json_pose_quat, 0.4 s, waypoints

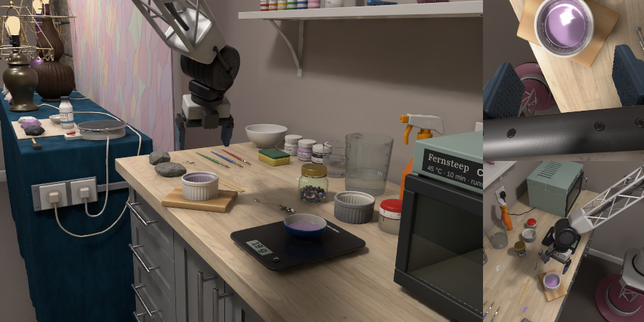R 557 482 1074, 6 34 -94, 99 -17 0, 94. Camera 132 -453 1319, 47 84 -28, 87 -49 1
{"arm": {"position": [0.557, 0.482, 1.074], "rotation": [0.112, -0.753, -0.635, -0.132], "gripper": 0.094}}

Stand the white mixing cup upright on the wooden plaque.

{"done": true}
